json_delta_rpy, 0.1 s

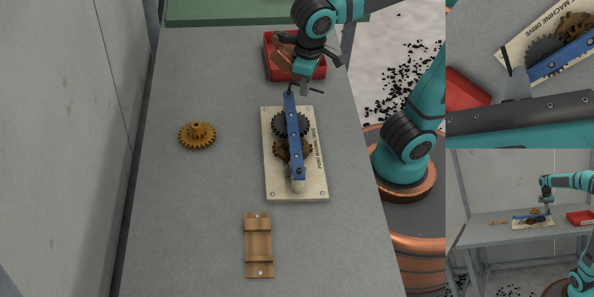R 418 187 115, 1 0 -100, 28 96 0, 0. Camera 469 1198 971, 11 -67 -73, -99 -13 -4

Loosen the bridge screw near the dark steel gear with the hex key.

{"arm": {"position": {"x": 14.3, "y": -16.4, "z": 0.3}}}
